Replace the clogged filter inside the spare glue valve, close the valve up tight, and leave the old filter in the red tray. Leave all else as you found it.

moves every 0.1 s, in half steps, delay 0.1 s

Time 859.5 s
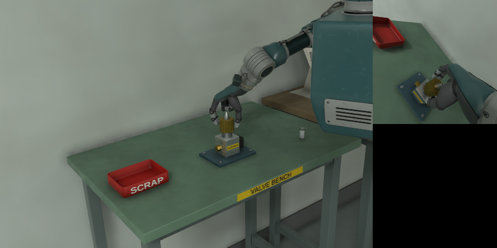C521 R520621551500600500427500569054t515512624i524581625m506581625r490540566l479539560e609556568

R496498501502624499500t500504500i500498500m500498500
R497498503503618497500t500501500i500499500m500499500e386528492
R500500500501618497500t500502500i500499500m500499500e394504489
R502498499501618497500t500511499i499494500m500494499r500501499l500500498e400468489
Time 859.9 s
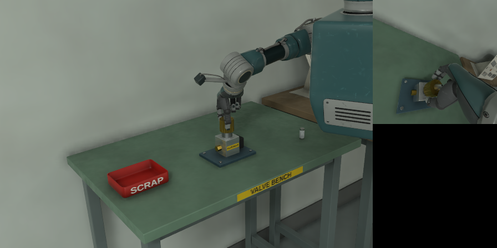C521 R519622552499600500511501599051t515514624i524580625m506580625r490540566l479539560e586562567

R502496499501584497500t500503500i500497500m500497500r500501500l500499500e432464492
R501496497501538496500t500506500i500493500m500493500r500500501l500500501
R503498497t500498500i500490500m500500501l500500501
Rt501511498i500495499m500495498r500500499l500501499
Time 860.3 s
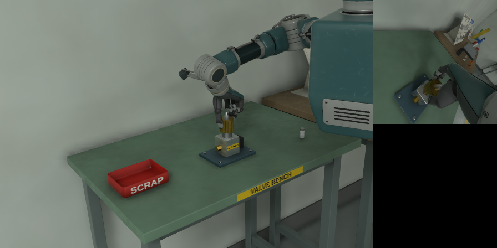C521 R519621553500600501556500583041t515519624i524575625m506576625r490540566l479539560e577557566

R501498496500500500500t501525493i499492498m500490496r500500497l501500497
Rt501526493m500490497l501500497
R501498496500466500500t501525493i499490498m500489497r500500497e513470507
R501498496498418501500i498489498m500488497r500500497l501500497e542456514
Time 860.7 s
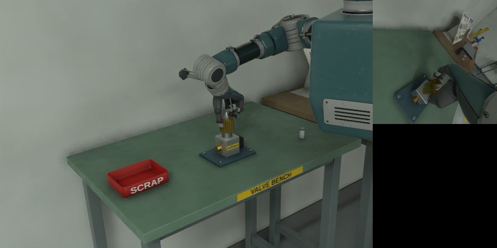C521 R519621552500600500556500583036t516522624i524572625m506575625r490540564l479539557e577557566

R503498495498390501500t501523494m500487497r500500497
R505500494500384500500t501524494r500500497l500500498
R505500494500382500500t501528491i499487497m500486496r500500497l500500498
R505500494498382501500t501532489i499486496m500485495l500500498
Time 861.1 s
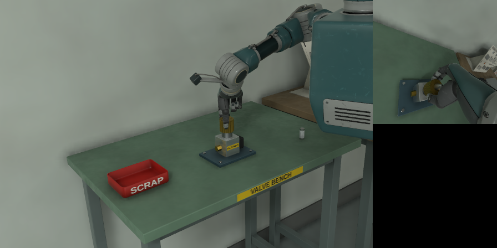C521 R519621552500600500479500598036t516522624i524572625m506574625r491540560l479539554e596550570

R505502494498386501500t501534488i498484496m500483495r499501498l500501498e620484494
R505502494498392501500i498485496
R505500496498402501500r500501499l500501499
R505502496498418501500r500501499l500501499
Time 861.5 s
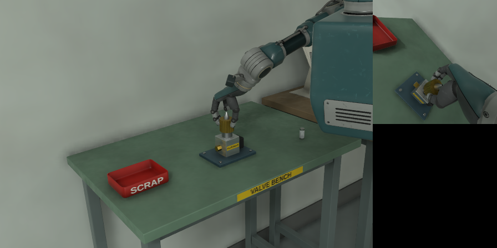C521 R520621551501600500419500559035t516523624i524571625m506574625r490541558l479540552e613547569

R505502496498428501500
R505502496498432501500
R505502496498434501500m499482494r500501499l500501499
R506502498497438499500
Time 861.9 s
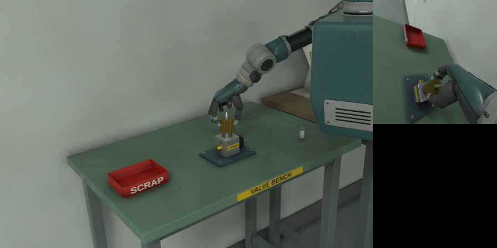C521 R521621551500600501400500506035t515523624i524571625m506575625r490541557l478541551e622546567

R504502499497438499500
R504502499497436499500
R504500499497432499500
R501500497497426499500
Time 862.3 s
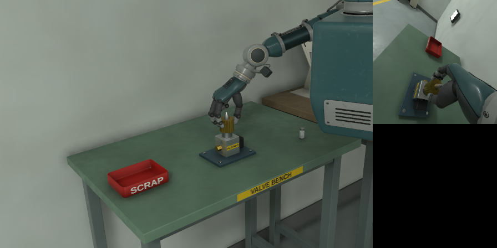C521 R521621552500600501408500461034t515524624i524571625m505575625r490542556l478542551e620546567

R502500499497422499500
R502500499498406501500e423494514
R502500499500390500500
R500498500500382500500e389496508
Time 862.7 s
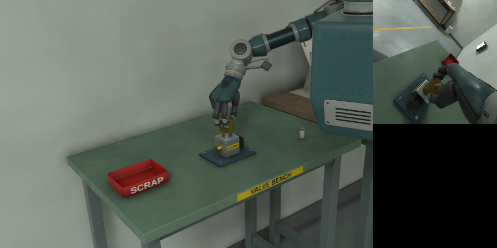C521 R522621552500600500445500416034t514523624i524571625m505575625r490542556l478542551e609547569

R500498500499382498500t503530490i497487497m501484495r499501500
R498498501499382498500t504533488i497486496m501482494e391500492
R497498499500382500500
R497498499502382499500e410494482
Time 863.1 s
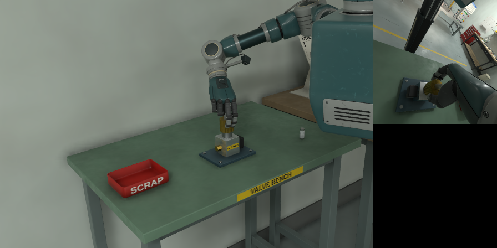C521 R522621553499600500527500404034t515523624i524571625m505574625r490543556l478542551e587546569

R497498497502382499500
R497498497501380497500e435488481
R497498497501388497500
R499498496502430499500
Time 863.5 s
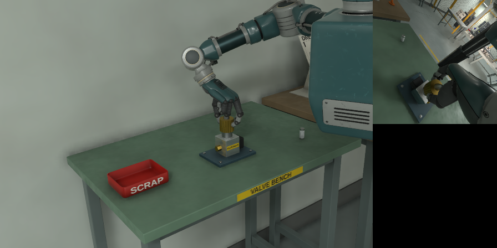C521 R520621554500600499595500468034t517523624i523571625m505574625r489543556l478542551e569544565

R501498496502474499500
Rt500533488m501484495
hold
Rt499526492i499489497m500487496
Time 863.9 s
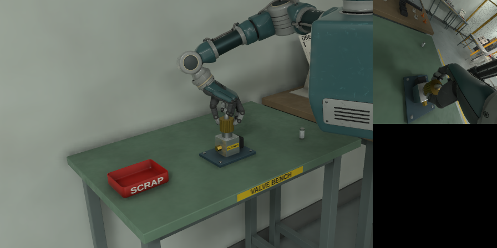C521 R520621553500600500599500489034t517523624i524571625m506574625r489543556l478542551e568544564

Rt500509498i499496499m500495499
Rt501500500i500501500m499500500
R501500497t501499500i499502500m500501500
Rt500499500i500502500m500502500
Rt500499500i500502500m500503500
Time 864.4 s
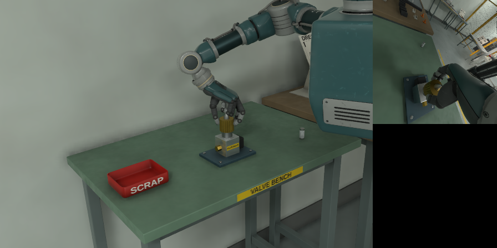C521 R520621553500600500599500489039t517520624i524572625m505575625r489543556l478542551e568544564

Rt500495500i500504500m500505500r500499501l500499501
Rt499495500m501503500r500500503
R501498497500506500500i500503500r500499504l501498505
R503498497500546500500t499496500i500505500m501503500r501497505l501499504
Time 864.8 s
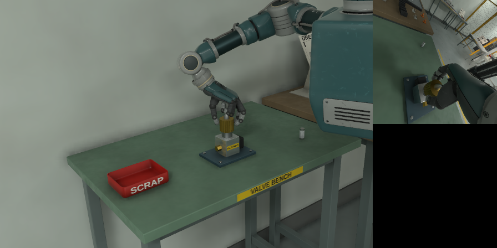C521 R520621554500600500599500489047t517516624i524576625m505579625r490542557l478541551e568544564

R503498497501590502500t499497500m500502500r500498506l500500504
R506500498501612502500r500499505l500499504
R505500496500618500500l501499504e558502517
R505498494500618500500r500500502
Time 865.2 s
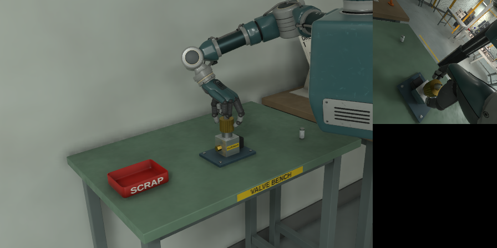C521 R521621553500600500580500439054t516512624i524581625m506581625r490540564l478540557e575547567

R504496492500618500500e589500516
R506498492500618500500
R504498492501618502500e605498507
R502498493501616502500
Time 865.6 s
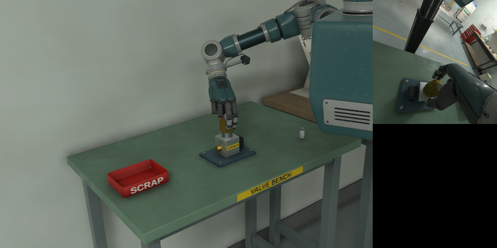C521 R522621553501600501506501400054t516512624i524581625m506581625r490540566l479539559e592547570

R500498492501614502500
R500500492500604500500
R498498492501590502500
R498498494501580502500
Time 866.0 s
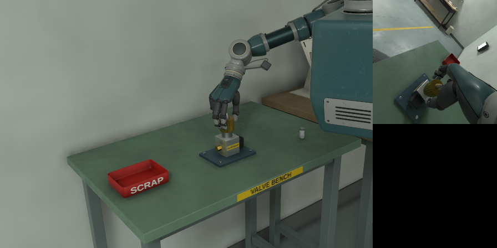C521 R522621552501600500426501433054t516512624i524581625m506581625r490540566l479539559e615546568

R498500494501572502500
R500500494500568500500
R500498494500564500500
R498498494500564500500
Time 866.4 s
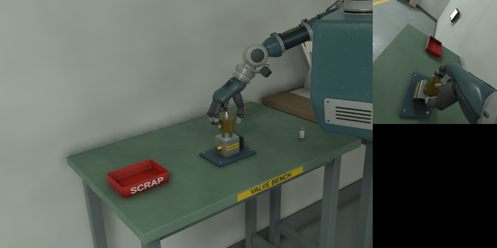C521 R522621552501600500404501473054t516512624i524581625m506581625r490540566l479539559e620545567

R497500497502566499500
R497500497503568501500
R495498497503574501500
R496498499502590499500
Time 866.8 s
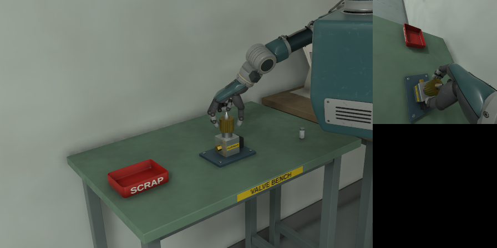C521 R521621551501600500402501520054t516512624i524581625m506581625r490540566l479539559e621546567

R496498499502606499500e441578506
R496498499502616499500
R501500502500630500500t499501500
R496496501503626501500t500505500i500498501m500498500r500500499
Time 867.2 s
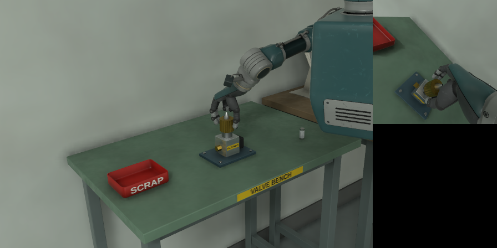C521 R520621551500600499449501586054t515512624i524581625m506581625r490540566l479539559e603560569

R496498499503618497500t500502500r500501500e389530493
R499500498501616496500t500505500i500497500m500497500e390494491
R500498500501608497500t501514498i499492499m500493499r500500498l500500498e408462493
R502496499501570497500t500504500i500495500m500496500r500499500l500500501
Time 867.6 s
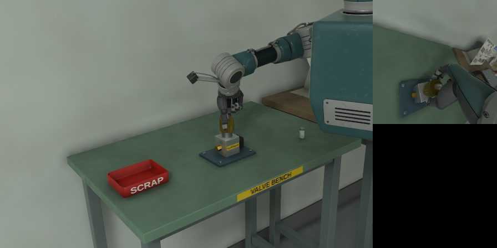C521 R519621552499600499522501597049t515515624i524579626m506579625r490541566l479539559e585563567

Rt500503500i500492500m500492500r500500501l500500501e480486498
Rt500497500i501496500m501500500r500500501
R501498497499500498500t500501500i500499500m500499500
Rt501516497i499495499m500494498r500500498l500500498
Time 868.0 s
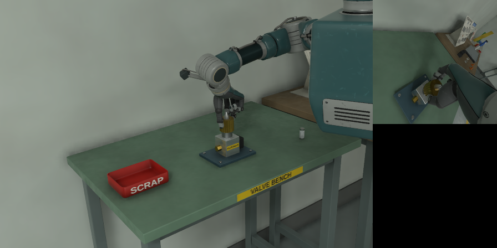C521 R519621553499600500551500586039t515519624i524572625m506575626r490540566l479539560e579559567

Rt502529492i498489497m499487496r500500497
Rt502525493r500500497l501500497
R501498497500492500500t502525493i499487497m499486496r500500497e505492503
R501498497500454500500m500486496r500500497l501501497e522466510
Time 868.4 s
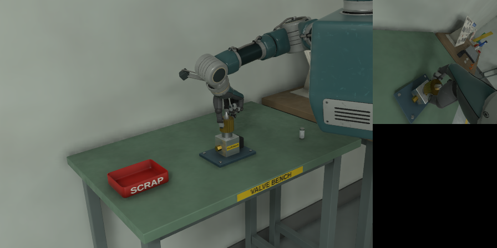C521 R519621552500600500551500586035t515523624i523572625m506575625r490540564l479539558e578559566

R503498495501410502500t501526493i499487497m500486496r500500497
R504498492500388500500t501528491i498486496m500485495r500500497l500500498e585466517
R504500492500382500500t502530490r500501497l500500498
R504500492498382501500t501533488i498484495m500483494l500500498
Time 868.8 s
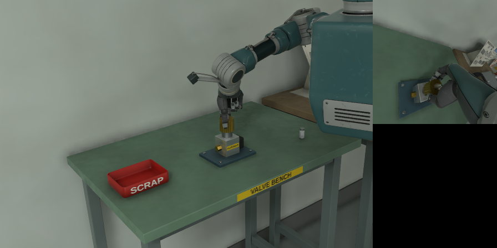C521 R519621552500600500499500600035t517522624i524571625m506574625r490540560l479540555e588553569

R506500494498382501500t501534488i498483496r500501498l500501498
R505500494500390500500r500501498
R505500494500398500500l500501499
R505502496498408501500
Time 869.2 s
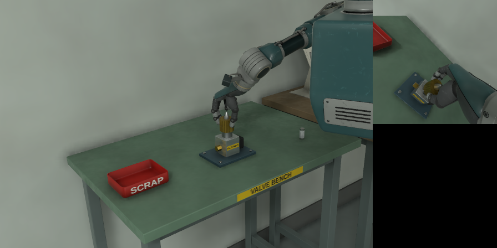C521 R520621551501600500424500565034t517523624i524571625m506574625r490541557l478541552e611549569

R505502496496422501500m500482494r499501499l500501499
R505502496496432501500
R505502496498436501500
R505502496498436501500e501490502
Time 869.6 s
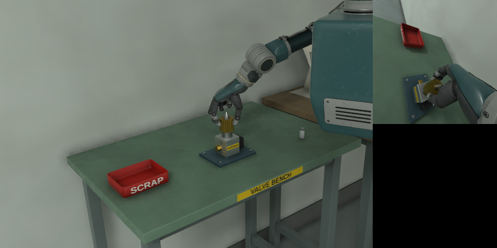C521 R521621551500600500401500511034t515523624i524571625m506574625r490542556l478542551e622548566

R506502498497436499500
R504500499497436499500
R506500498498434501500
R503500497498426501500
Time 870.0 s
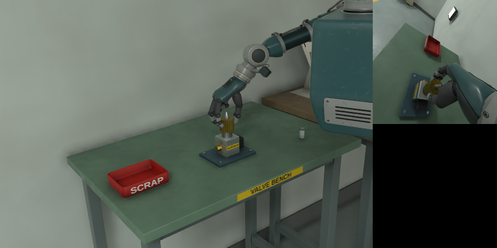C521 R521621552500600501406500465034t515523624i524571625m506574625r490542556l478542551e620546567

R503500497500420500500e447500512
R504500499499412498500
R502500499499398498500
R502500499500386500500e400506508
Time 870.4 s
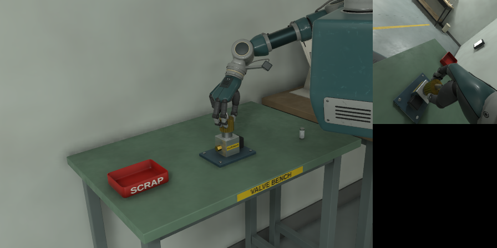C521 R522621552500600500448500415034t514523624i524571625m506574625r490542556l478542551e606548569

R500498500500382500500
R500498500500380500500e389500495
R498498501500380500500
R497498499502382499500e405496484
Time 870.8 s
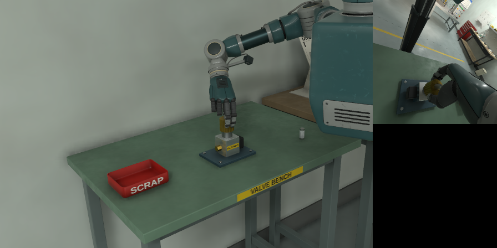C521 R522621553499600500520500402034t515523624i524570625m506574625r490542556l478542551e590548569

R497498499502382499500
R497498499502382499500e429490482
R497500497502382499500
R497498497502402499500
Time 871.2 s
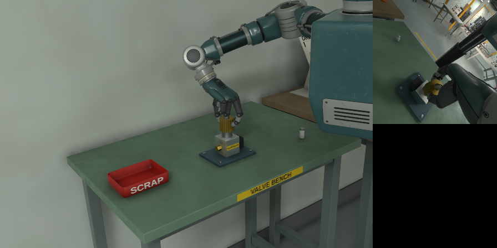C521 R521621553499600499587500451034t515523624i524570625m506574625r490542556l478542551e573546566

R499494498502448499500
R499492498502484499500
R501490497
R501492497502500499500e497492499
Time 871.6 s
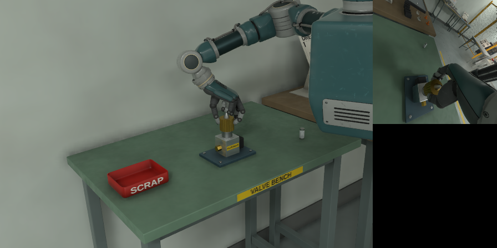C521 R520620553500600499600500494034t515523624i524571625m506574625r490542556l478542551e569545565

Re497492499
hold
hold
hold
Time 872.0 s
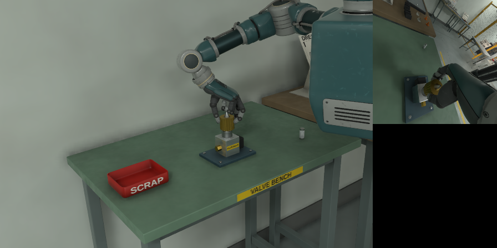C521 R520620554500600500600500494034t515523624i524571625m506574625r490542556l478542551e569544565

R499474496t502531489i498485495m500484495r500501500
R499452496t501528491i498486496m500486496
R499440496t501526492i498487497
R500442500500502500500t501524493i498488497m499487496e501462497
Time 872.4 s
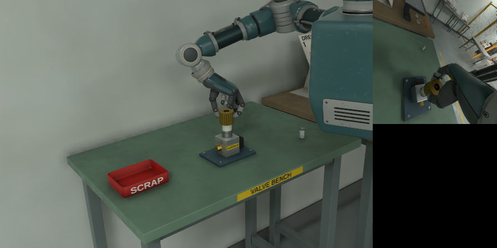C521 R520612554500600500600500494035t515523624i524571625m507574626r490543556l478542551e570541565

R502448506500516500500t501523493e503458497
R500456515500536500500t501522494i498489497m500488496e513470500
R503474524500558500500
R504492532500572500500t501522494
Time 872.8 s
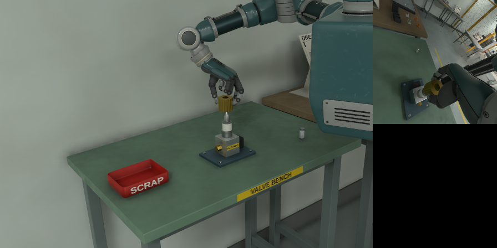C521 R520604556500600500597500476035t515522624i523571625m506574625r490543556l478542551e571535565

R505502536500578500500t501522494i499490498m500489497
R503504537500578500500e528510508
R503506537502580499500
R503506535503580501500
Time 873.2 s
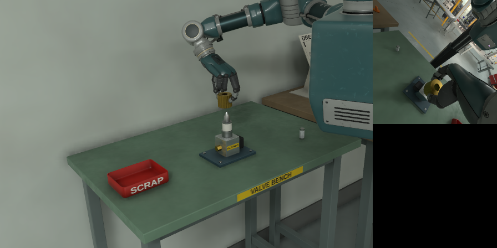C521 R521605566500600500563500422035t515522624i524571625m507574626r490543556l478542551e578538567

R504510534501578502500
R505514536501578502500
R505518536500580500500t502521495
R505522536500580500500
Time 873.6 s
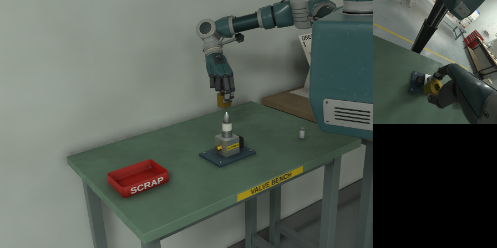C521 R522608574500600500509500400035t515522624i524571625m507574626r490543556l478542551e588542569

R503528535501578502500e552516505
R503534535501578502500
R504544534501580502500
R504556534501578502500e550518499
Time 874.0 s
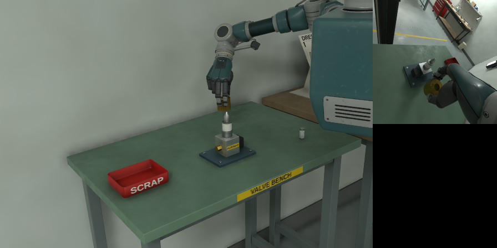C521 R522615581500600500459500409035t515522624i524571625m507574626r490543556l478542551e597544570

R503574530501570502500e532520501
R501590525501560502500e515530500
R500588515503538501500e498534501
R501574504503516501500
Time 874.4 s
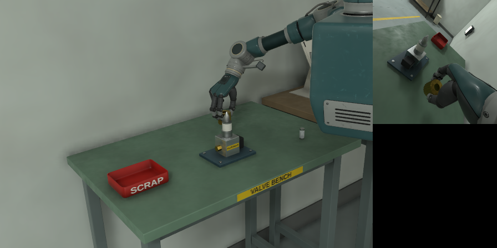C521 R523631588500600499421499439035t515522624i524571625m507574626r490543556l478542551e605549570

R501552496
R501532496
R501516496
R501508496
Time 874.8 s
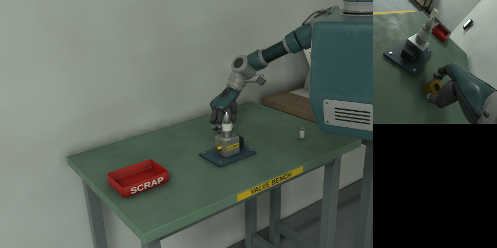C521 R523642588499600500419500441035t515522624i524571625m507574626r490543556l478542551e603554569

R499502498
hold
R501498496
hold
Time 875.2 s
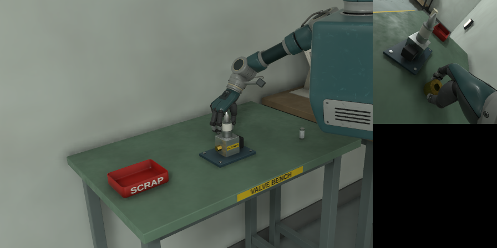C521 R523643589499600500419500441035t515522624i524571625m507574626r490543556l478542551e602555569

Rt501516496i499492498m500492497
Rt500505499i500497499m500497499
R501498497t500499500i500501500m500501500
Rt500499500i500501500m500501500
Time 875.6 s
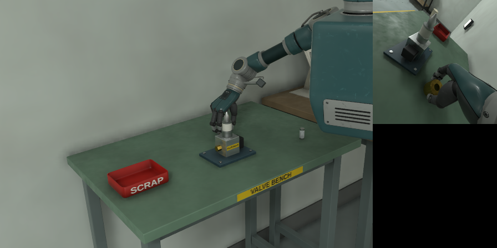C521 R523643588499600500419500441037t515521624i524571625m507575625r490543556l478542551e602555569

Rt500499500i500502500m500502500
Rt500498500i500502500m500502500
Rt500496500i500504500m500504500
Rm500502500
Rm500499500r500500503l500500502
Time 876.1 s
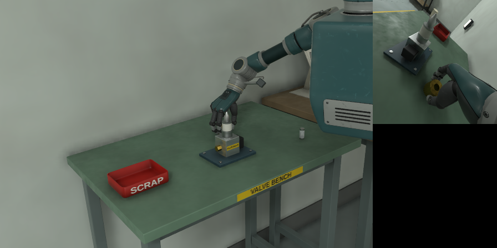C521 R523643589499600500419500441045t515517624i524575625m507579626r490543556l478542551e602555569

Rm500498500r500499504l501498505
R501494497t500498500i500503500m500501500r500498507l500499503
R501476496t500498500r500499504l501498505
R501452496t500499500r500501503
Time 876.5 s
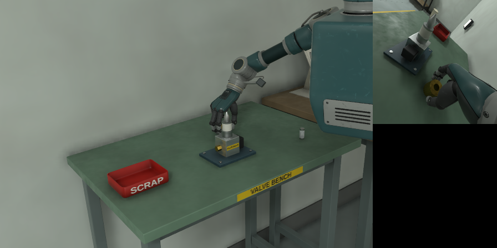C521 R523642589499600500419500441048t515515624i524578625m507579626r490541562l478540555e602555569

R501424491r500500502e520468502
R502408487503498501500t500502500i500499500m500499500r500499503l500500502e529462499
R501400468506496506500t500501500r500499501e547464496
R503402449509492510500t500501500i500498500m500498500r500499502e556470491
